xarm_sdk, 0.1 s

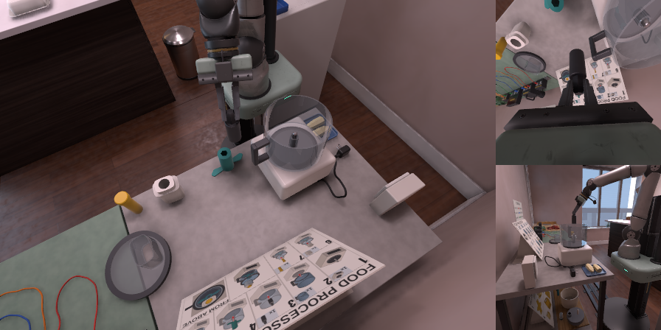R 384 -229 324, 51 -24 -83, 42 91 0, 18. Base. Camera 735 -347 747, -45 19 -87, 48 88 -6
arm.set_servo_cartesian([384.1, -228.9, 323.6, -179.7, 34.2, 155.4])
arm.set_gripper_position(137)
base.move(0.0, 0.0, 0.0)

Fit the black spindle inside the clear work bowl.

arm.set_servo_cartesian([396.4, -188.2, 354.8, -180.1, 34.1, 161.5])
arm.set_gripper_position(3)
base.move(0.0, -0.1, 0.0)
